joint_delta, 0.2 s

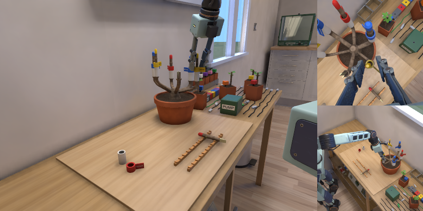R joints 53 51 69 104 108 -50 51, 615 -56 261, 37 -4 -93, -10 -100 1, 35. Torso joints 424. Camera -50 416 376, 86 -38 -33, -42 -91 -4

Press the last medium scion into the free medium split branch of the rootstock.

R506494509503510494493500
